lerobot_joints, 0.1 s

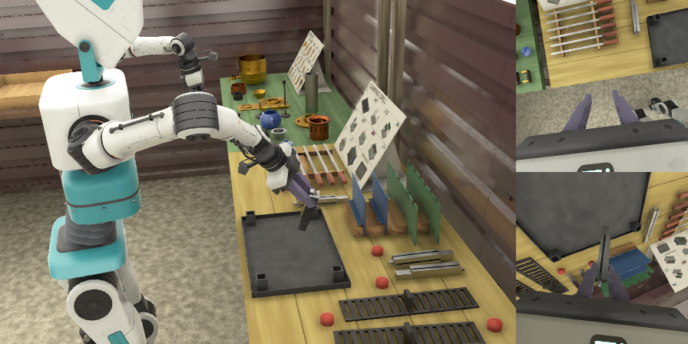R joints 121 41 -138 110 -118 38 -62, 581 -198 190, 59 13 -80, 40 81 42, 26. L joints 135 77 -121 124 -85 85 35, 406 340 274, 25 -1 -97, -17 -98 -4, 50. Torso joints 392. Base. Camera 139 -1500 920, 20 88 -43, 97 -25 -6
{"right_j1.pos": 120.9, "right_j2.pos": 40.7, "right_j3.pos": -138.0, "right_j4.pos": 110.4, "right_j5.pos": -117.7, "right_j6.pos": 37.6, "right_j7.pos": -62.3, "right_grip.pos": 20, "left_j1.pos": 135.4, "left_j2.pos": 77.0, "left_j3.pos": -121.4, "left_j4.pos": 124.2, "left_j5.pos": -84.8, "left_j6.pos": 85.3, "left_j7.pos": 34.9, "left_grip.pos": 39, "t1.pos": 392.2, "forward.pos": 0.0, "left.pos": 0.0, "turn_left.pos": 0.0}

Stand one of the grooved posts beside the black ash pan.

{"right_j1.pos": 119.8, "right_j2.pos": 50.1, "right_j3.pos": -133.7, "right_j4.pos": 112.1, "right_j5.pos": -122.6, "right_j6.pos": 46.0, "right_j7.pos": -80.6, "right_grip.pos": 0, "left_j1.pos": 135.3, "left_j2.pos": 77.0, "left_j3.pos": -121.4, "left_j4.pos": 124.3, "left_j5.pos": -84.9, "left_j6.pos": 85.2, "left_j7.pos": 35.0, "left_grip.pos": 39, "t1.pos": 392.9, "forward.pos": 0.0, "left.pos": 0.0, "turn_left.pos": 0.0}
